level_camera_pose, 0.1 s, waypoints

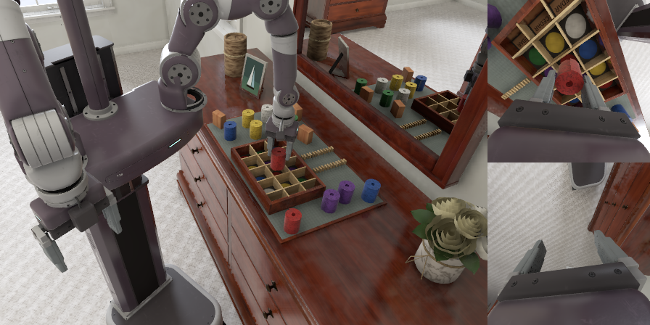R -257 516 381, 0 100 0, 65 0 76, 94. L 131 754 922, 0 100 -1, -94 0 35, 50. Base. Camera 877, 1 65 76, 100 -2 0
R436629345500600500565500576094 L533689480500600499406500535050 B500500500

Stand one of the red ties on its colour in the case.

L532690481500600500406500535042 B500500499
